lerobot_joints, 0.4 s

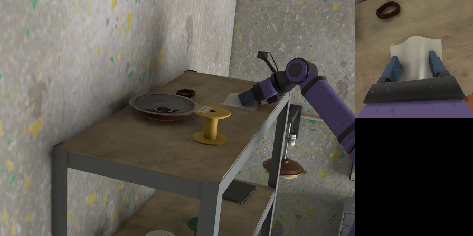R joints 58 -26 21 85 32 69 157, 588 -127 422, 81 -14 -57, -17 -99 0, 64. Camera 253 1443 881, 32 -89 -32, -93 -36 7
{"j1.pos": 58.1, "j2.pos": -26.4, "j3.pos": 20.6, "j4.pos": 84.6, "j5.pos": 31.7, "j6.pos": 68.7, "j7.pos": 157.4, "grip.pos": 69}

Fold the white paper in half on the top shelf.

{"j1.pos": 58.5, "j2.pos": -25.4, "j3.pos": 20.9, "j4.pos": 82.1, "j5.pos": 31.2, "j6.pos": 70.0, "j7.pos": 158.2, "grip.pos": 65}
